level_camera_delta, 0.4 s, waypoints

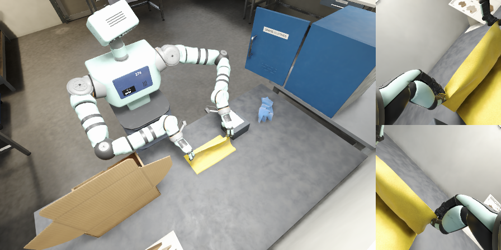R -48 829 436, 18 97 -16, 55 -23 -81, 0, tips 14 36 102, 18 47 104, 4 45 104. L 147 828 556, 6 97 -22, -37 23 90, 0, tips 12 -35 103, 17 -45 104, 4 -46 104. Base. Camera 925, -6 79 61, 100 7 0

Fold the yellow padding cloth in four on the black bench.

R520477468502500501500t500503499i500498499m500500500 L519478468500502502500t502495498i500505498m500501500 B500500500
